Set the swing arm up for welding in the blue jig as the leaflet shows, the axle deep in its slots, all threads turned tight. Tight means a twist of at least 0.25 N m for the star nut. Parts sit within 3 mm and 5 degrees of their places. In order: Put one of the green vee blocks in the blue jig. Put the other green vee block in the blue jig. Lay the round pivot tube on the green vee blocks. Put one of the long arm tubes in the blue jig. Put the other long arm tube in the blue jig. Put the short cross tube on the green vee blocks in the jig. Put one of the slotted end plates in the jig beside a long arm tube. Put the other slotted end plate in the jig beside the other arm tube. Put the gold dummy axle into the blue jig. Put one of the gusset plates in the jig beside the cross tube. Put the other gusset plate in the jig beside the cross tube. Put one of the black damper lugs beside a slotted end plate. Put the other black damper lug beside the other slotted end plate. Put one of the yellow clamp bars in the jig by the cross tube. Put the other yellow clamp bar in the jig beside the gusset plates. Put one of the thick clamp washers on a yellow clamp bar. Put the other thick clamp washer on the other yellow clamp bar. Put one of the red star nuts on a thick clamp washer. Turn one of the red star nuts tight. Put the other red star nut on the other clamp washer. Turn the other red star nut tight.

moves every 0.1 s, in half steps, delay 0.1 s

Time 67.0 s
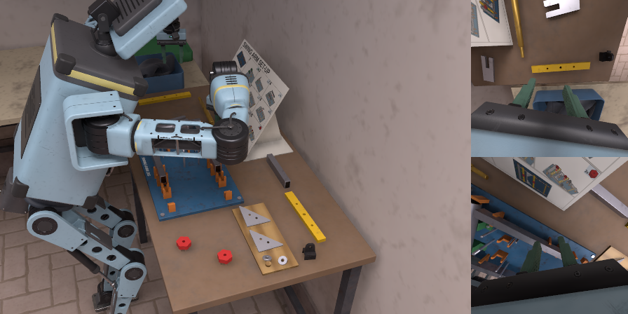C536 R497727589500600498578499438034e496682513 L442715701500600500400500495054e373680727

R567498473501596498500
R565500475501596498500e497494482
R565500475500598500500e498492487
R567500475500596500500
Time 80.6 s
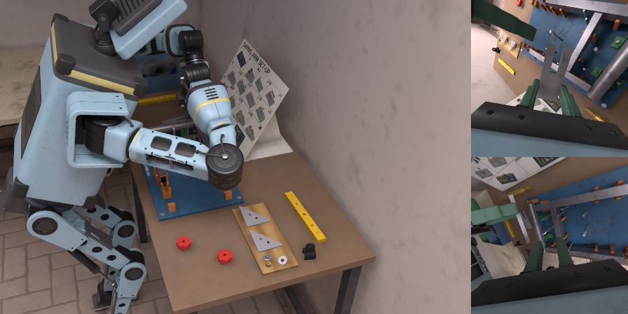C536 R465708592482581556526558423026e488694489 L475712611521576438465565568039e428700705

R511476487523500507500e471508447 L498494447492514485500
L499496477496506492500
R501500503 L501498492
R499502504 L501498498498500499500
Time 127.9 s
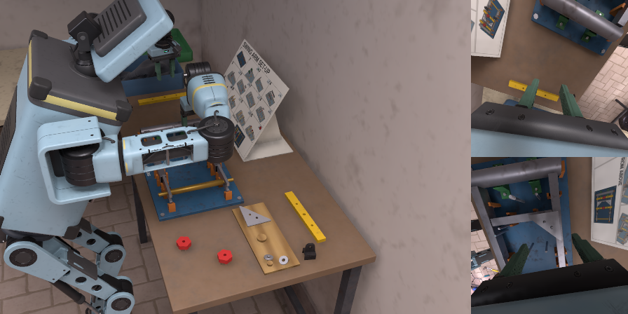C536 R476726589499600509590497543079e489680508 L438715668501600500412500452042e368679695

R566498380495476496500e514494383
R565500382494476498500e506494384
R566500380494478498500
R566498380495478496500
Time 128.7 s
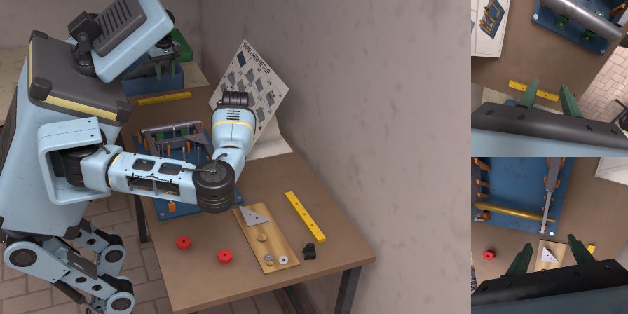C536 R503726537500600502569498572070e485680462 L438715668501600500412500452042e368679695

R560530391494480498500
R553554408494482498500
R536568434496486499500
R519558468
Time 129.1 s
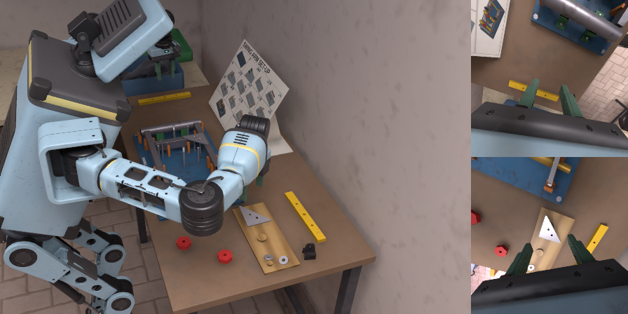C536 R515737516500600499559501581070e479683449 L438715668501600500412500452042e368679695

R505538491
R501520498498500499500
R502508501
hold
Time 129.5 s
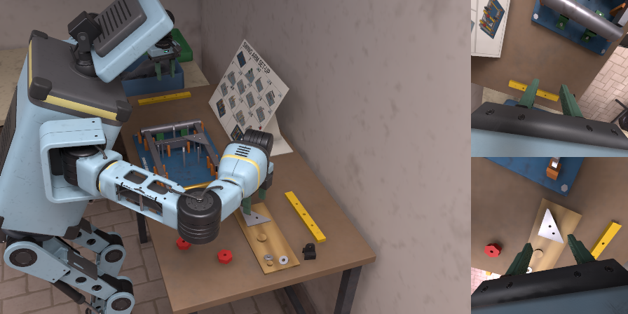C536 R515741516500600499559501581070e479685448 L438715668501600500412500452042e368679695

hold
hold
R500496500502508501500
R503490499504520501519
R506490494505540504500
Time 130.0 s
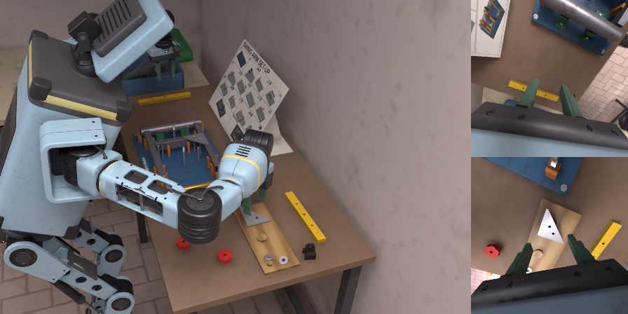C536 R515741516500600499562500578072e479685448 L438715668501600500412500452042e368679695

R511494491507558504500
R511502491508566507500
R511508493508562507500e493502489
R508516494504542506500e497500495
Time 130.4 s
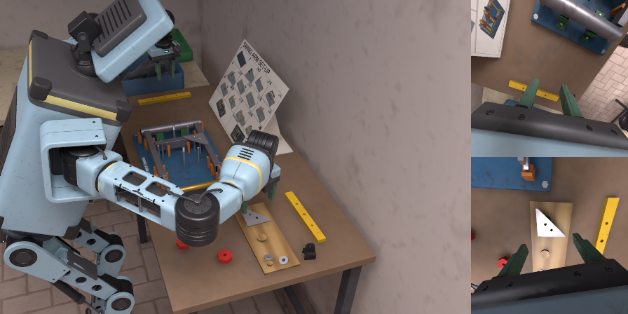C536 R517740514497600506591500541089e477686446 L438715668501600500412500452042e368679695

R505520497501522503500
R501516498
R500508500500502500500
R500506500
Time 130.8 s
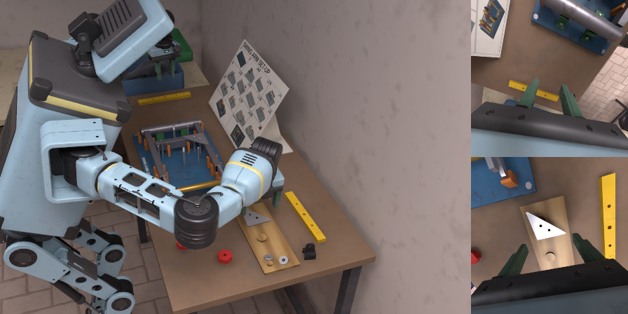C536 R518743514497600507595501532089e477687446 L438715668501600500412500452042e368679695

hold
hold
hold
R500514500501498498500
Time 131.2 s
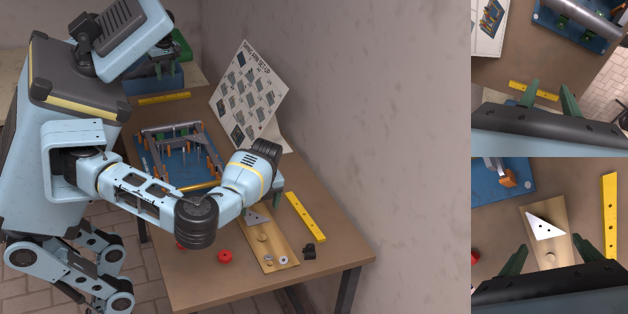C536 R518744514497600507595501532089e477687446 L438715668501600500412500452042e368679695

R502530501501496498500
R502546501501496498500
R501554503503496499500
R500546500
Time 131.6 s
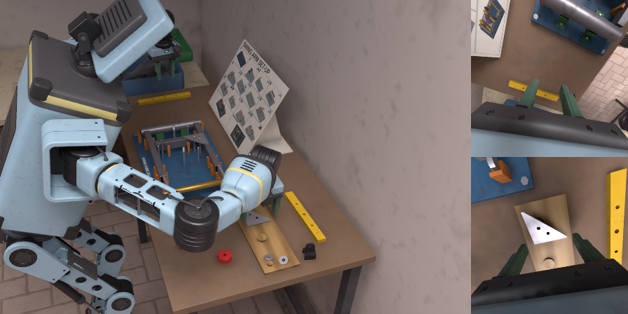C536 R518753514498600508594500535089e477690446 L438715668501600500412500452042e368679695

R500530500
R500514500
hold
hold
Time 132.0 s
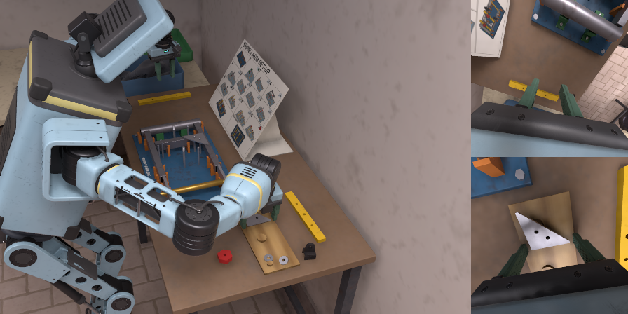C536 R518756514497600508594500535088e477692446 L438715668501600500412501452042e368679695

R500506500500500500460
R500506500500500500460
R500504500501500498460
R502504501501500498490
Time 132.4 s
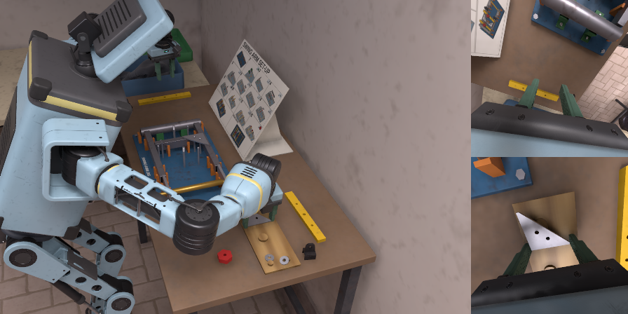C536 R518756514497600508594500535075e477692446 L438715668501600500412500452042e368679695

R502506501500502500490
R503504499501502498490
R501504498501500498500
hold
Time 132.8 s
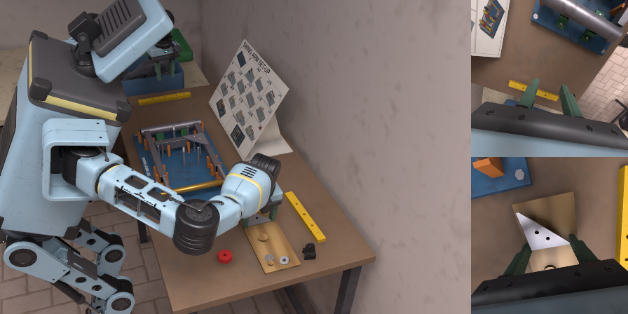C536 R518756514497600508594500535075e477692446 L438715668501600500412500452042e368679695

hold
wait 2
R500490500 L484508503
R500472500 L463520509
R497438501500502500500 L431536520
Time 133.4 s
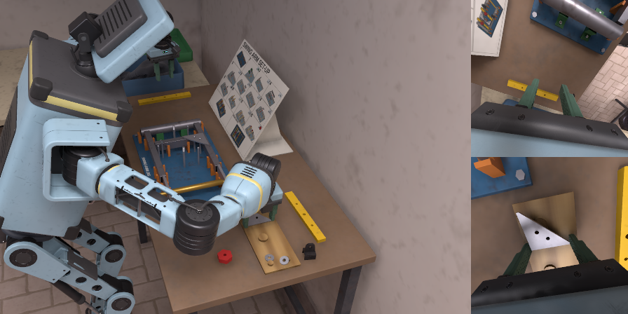C536 R518754514498600508594500535075e477691446 L435717669500600500412500452042e364680695

R491412508500504500500 L404550526
R474398521499512502500e505460504 L388558529
R454400538499522504500e510458514 L386562529
R434422556496534505500e517466526 L390564528e375484443
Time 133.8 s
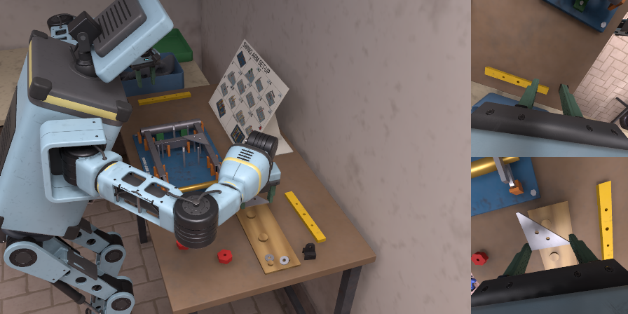C536 R511732520498600507597501523075e478683446 L409731676501600500412501452042e336677688

R419450570494544506500e523478539 L399562526e393488440
R410474578493548508500e527488546 L429550517
R407490581496550507500e529492560 L462538509
R405500581496550507500e529494568 L486524504
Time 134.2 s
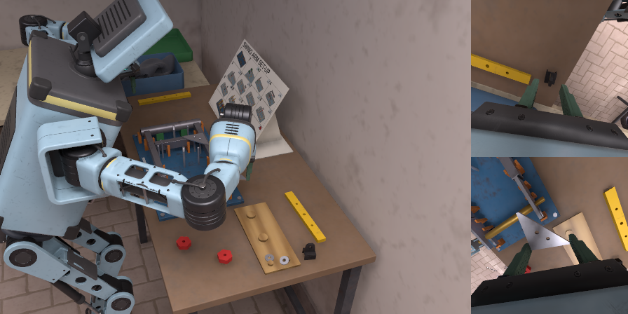C536 R495727535496600505600504492075e483680457 L397740679501600500412501452042e320675679

R404500583496552507500 L497512501
R404502583494552506500
R405502581494552506500 L500502500
R405500581494552504500
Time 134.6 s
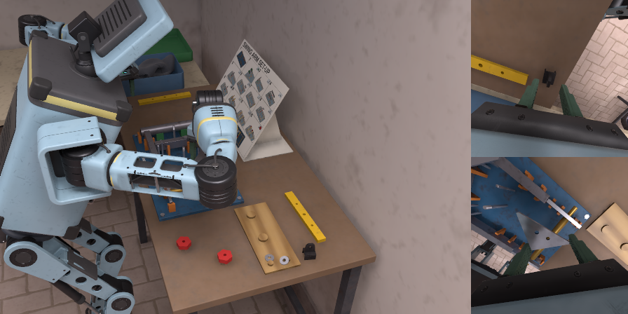C536 R474727552494600502589506455075e489679475 L396742679500600500412500452042e320675679

R405500581494552504500
R404500583492552506500
R404500583492552506500e493484622
R404504583492552504500
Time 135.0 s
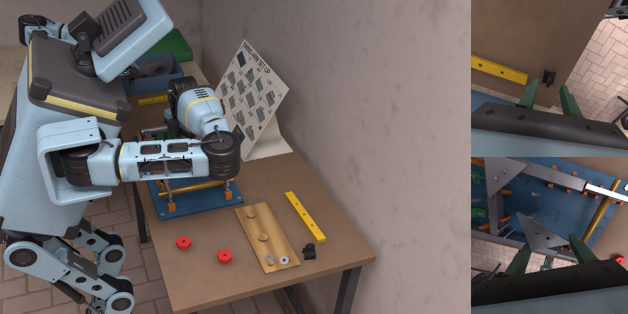C536 R451727572492600499562504421075e490677500 L396742679500600500412500452042e320674679

R405512579493550502500
R417528570493544502500
R433540558495538503500
R459544535499524502500 L500500500
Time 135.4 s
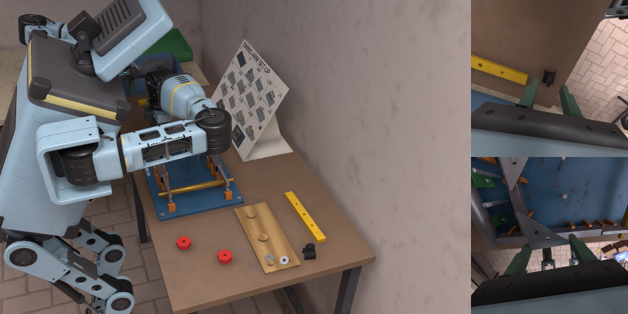C536 R436733586490599497537501407075e484678523 L396742679500600500412500452042e320674679

R486540512
R500524500
R501510498500500500500
R500504500
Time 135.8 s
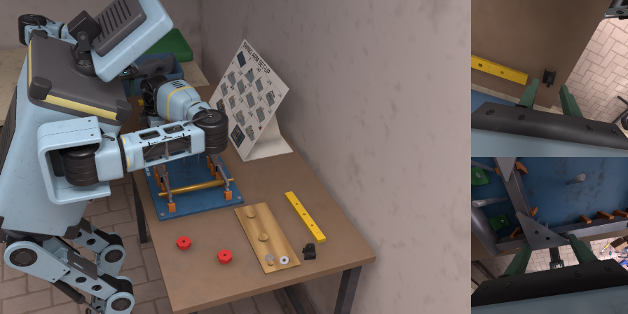C536 R434739587490599498533501406075e483681525 L396742679500600500412500452042e320674679

hold
hold
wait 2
R502500501
R505500504499500497500
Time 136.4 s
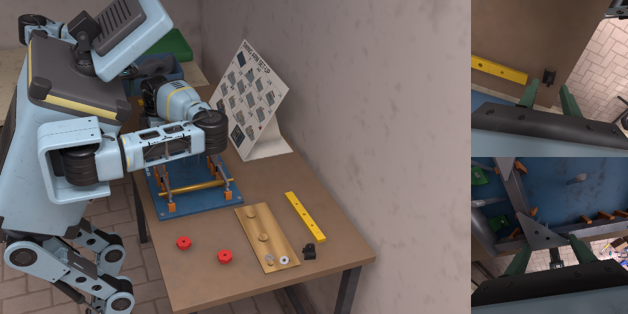C536 R434739587490599498534501406075e483681525 L396742679500600500412500452042e320674679

R506500506497500495500
R504504506
R502510501
R501512498
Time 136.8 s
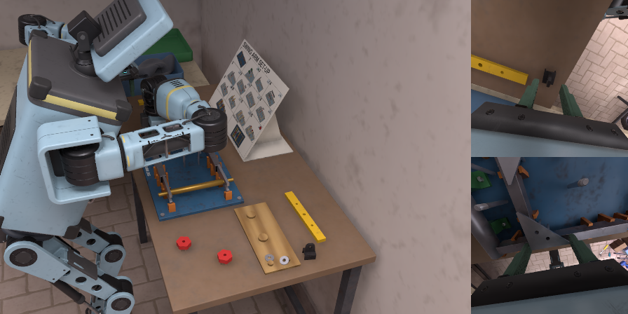C536 R435740588492600496534499406075e483681526 L396742679500600500412500452042e320674679

R502510501
R502506501
hold
hold
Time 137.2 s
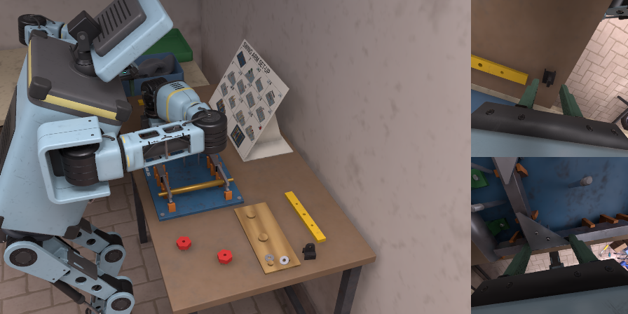C536 R435741588492600496534499406075e483682526 L396742679500600500412500452042e320674679

R502500501500502500510 L502514501
R502498501 L501532503
R500488500 L501548503
R500472500 L500556500
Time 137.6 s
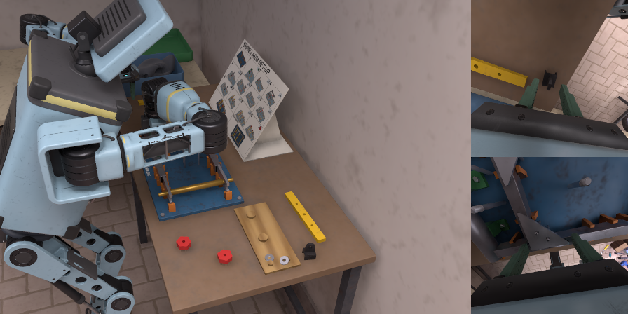C536 R435740588492600497533499406085e483681526 L397748680500600500412500452042e322674680

R500452500 L500548500500502500500
R498438499 L500532500
R498442499 L500514500
R498460499
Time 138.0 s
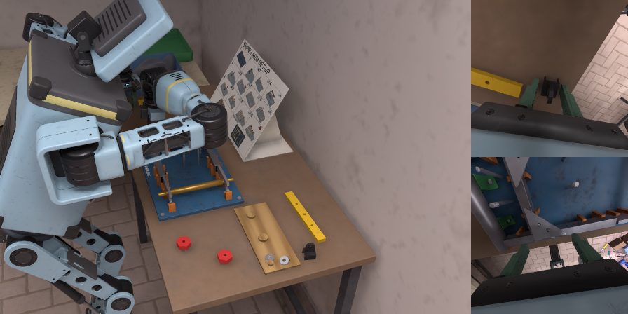C536 R435729588492600497533499406085e483675526 L397756680500600500412500453042e324674681

R500480500 L500500500
hold
hold
L500500500500500500460
R500500500 L500500500500500500460
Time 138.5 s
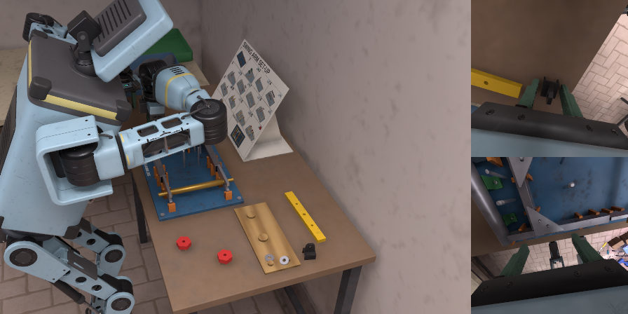C536 R435726588492600497533499406085e483674526 L397756680500600500412500453037e324674681

L500500500500500500463
hold
hold
hold
R512500489501504498460 L500484500e497506495
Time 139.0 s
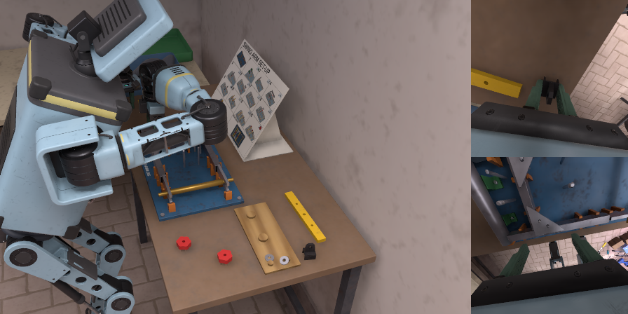C536 R435726588492600497533499406085e483674526 L397756680500600500412500453027e324674681

R529500474501510498460 L502466501e490504493
R553498452499518497463 L503438499e487502489
R574498433499524497500 L508412496e486498491
R587500419499530497500 L518396485e506504502
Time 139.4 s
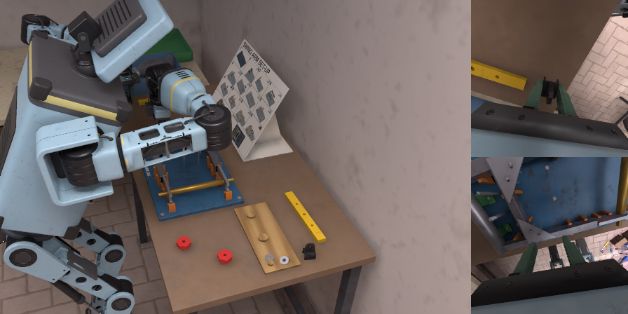C536 R445726579493600497521499402042e487674513 L397743679501600500412501453027e321675679

R593500412499534497500 L534392471e527510519
R595500413497534497500 L560416452499502502500
R595500413497534497500 L581442436499504502500
R596500411497532497500 L593472425499506502500
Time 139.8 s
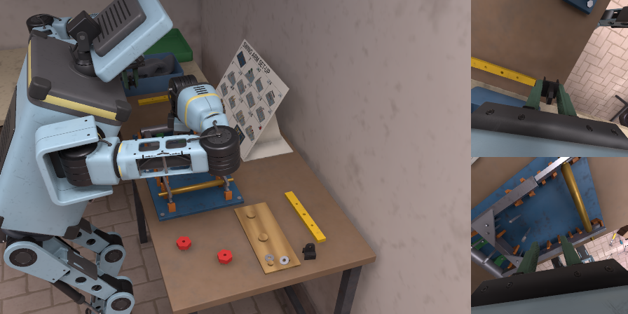C536 R468726557495600498493497400042e490674487 L411724668500600500411500454027e334677687

R596500411499532497500e485496388 L597492420
R595498413499534497500 L596500417500504500500
R595496413499534497500 L596500415501504498500
R595498413499534497500 L595502413501504498500
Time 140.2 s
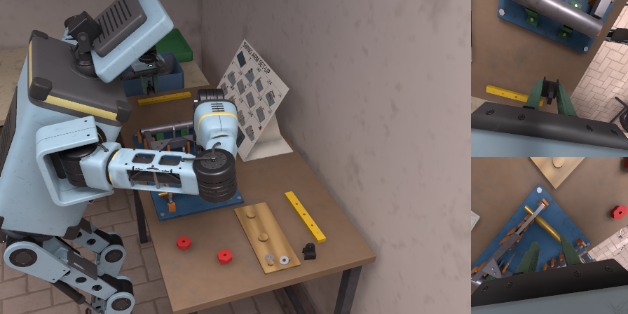C536 R486726541495600498471497404042e486674464 L429724652500600501410500457027e367681695

R595500413499534497500 L593502412500504500500e650512489
R595500413499532497500 L589500411498506499500e646504471
R593498412499532496500 L588498409
R593498412499534496500 L584500407501504498500
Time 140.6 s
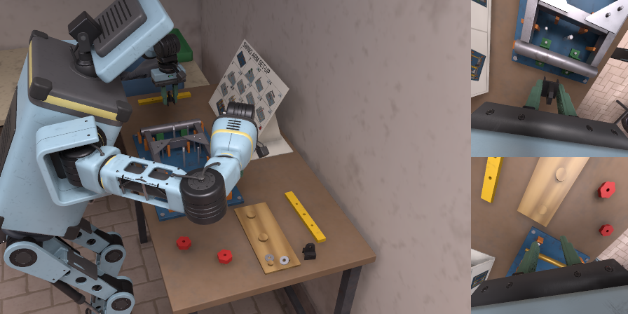C536 R506725521497600499448497414042e480675450 L449724633500600500409500459027e399683689

R595500413499534497500 L583502405501506498500
R595500413499534497500e485494476 L580500402498506499500
R595500413499534497500 L576500400498504499500
R595504415499532496500 L571500397501504498500e593492419
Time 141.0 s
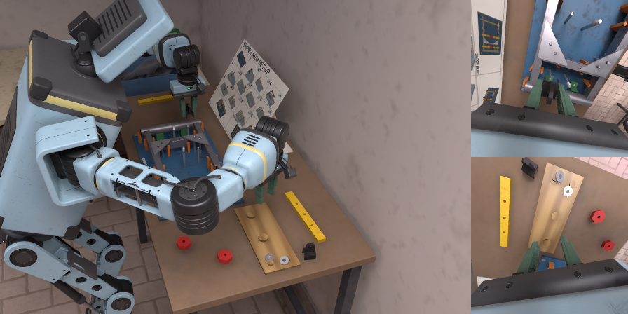C536 R529726500498600499426498433042e477675445 L468724609499600500407499463027e424684674

R592518416499532496500 L568500394501506498500e588490409
R583540426501528496500 L568504392499506497500e577494405
R567558442501524498500 L565512395498504499500e567500402
R542558467499514497500 L557534409498504499500
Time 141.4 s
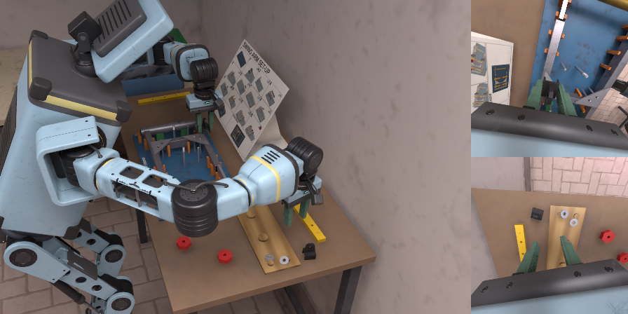C536 R545735485499600499414499448042e478678446 L482726586499600500406499466027e441683653

R516548488 L544556428499504497500
R504526501 L525556460
R501512503 L510546488
R499504504 L502528501
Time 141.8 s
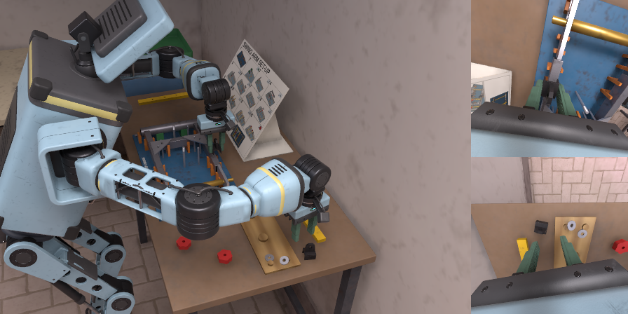C536 R546740484500600499414499449042e478681447 L487736578500600500405500468027e446688643

R499502502500500500500 L499514502
hold
hold
hold
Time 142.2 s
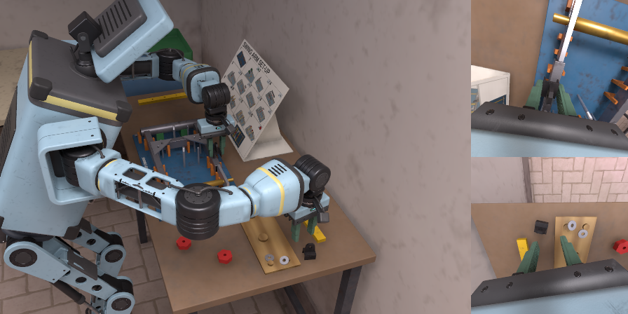C536 R546740484500600499414499449042e478681447 L487738579500600500405500468027e446690643

R499500502 L498500499
L495500496
L494500494
L494500494
L493504496
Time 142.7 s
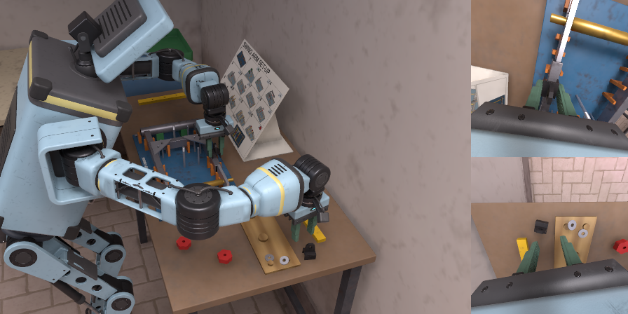C536 R546740484500600499414499449042e478681447 L486738578500600500405500468027e446690643

L496508499
L500510500
L500510500
L500510500
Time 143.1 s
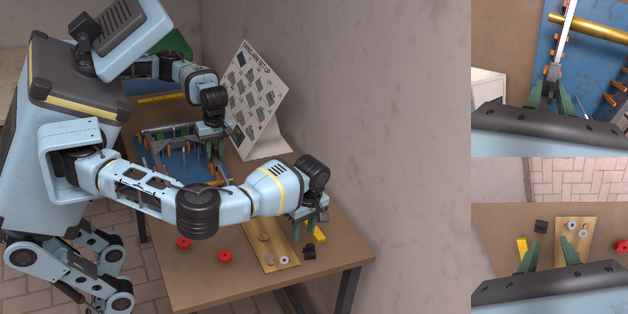C536 R546740484500600499414499449042e478681447 L485740577500600500405500468027e446691643

L500510500
L500510500
L500510500
L500510500
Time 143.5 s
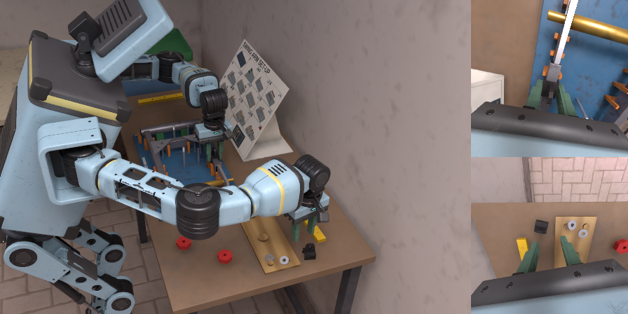C536 R546740484500600499414499449042e478681447 L485742577500600500405500468027e446692643

L500510500
hold
L500506500
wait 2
R503498499500490500500 L500506500500500500511
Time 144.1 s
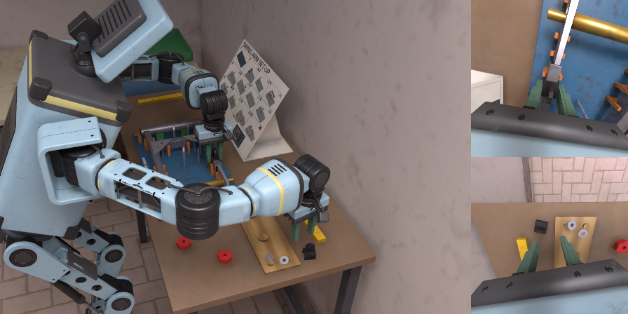C536 R546740484500600499414499449042e478681447 L485743577500600500405500468027e445693643

R504494499500474500500 L500502500
R507494498500452500500 L500486500
R510494495500430500500 L499464502
R513498494500414500500 L496436507500498500500e502460507
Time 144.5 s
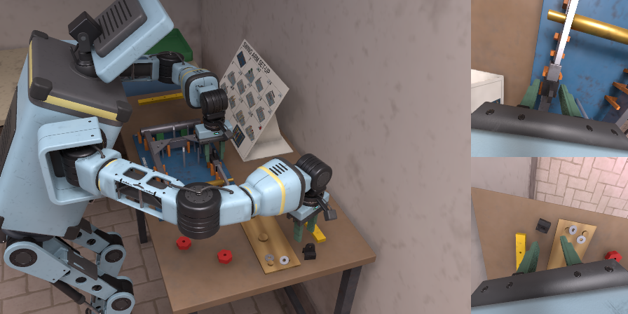C536 R547739484500600499436499423042e479681448 L485740577500600500405500468038e446691643

R514500494500406500500 L489416520500490500500e496452520
R514504496500408500500 L472426556500472500500e477462553
R512510495500420500500 L451450594500454500500e453478588
R507516498499444497500 L440470615499444502500
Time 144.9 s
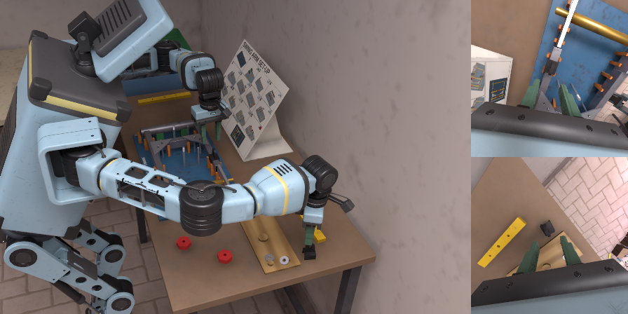C536 R550740482499600499496499400042e480681451 L479725588501600500413501450038e441683654

R504518499499470497500 L439480619499440502500
R503516499500488500500 L439486617501440503500
R501510498 L437486616501440503500
R500504500 L437488616501440503500e398492583
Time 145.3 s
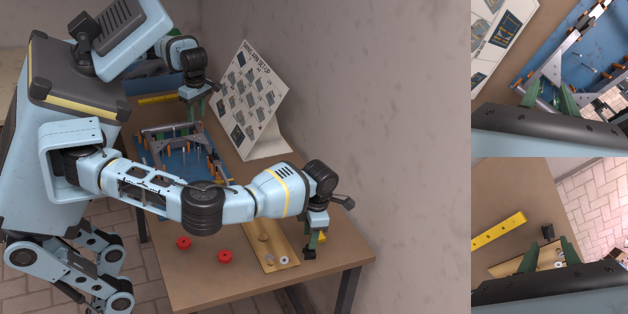C536 R551743482499600498510498401042e481683451 L466721614501600500443500418038e423683675

L437488618501440503500e387486577
L439488619500440500500
L439488617500440500500
L439486617501440503500
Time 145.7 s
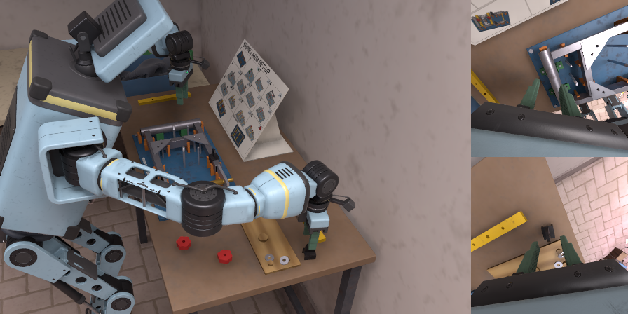C536 R550743482499600498510498401042e481683451 L453718639501600500484500401038e397681690

L440486615501442503500
R500502500 L444488608500446500500
L449490595500452500500
L463492570501466503500
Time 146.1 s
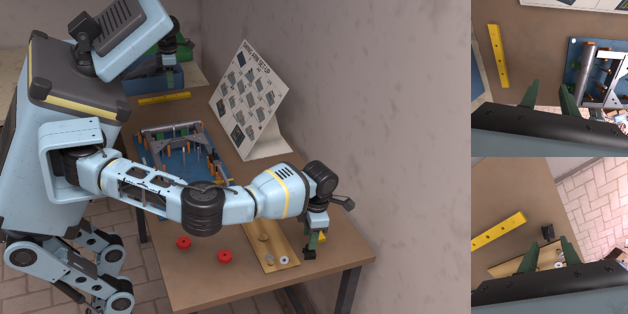C536 R550743482499600498510498401042e481683451 L441716662501600500525499403038e373680695

L478496543501480503500
L491498520502490501500
hold
L500500500500500500500
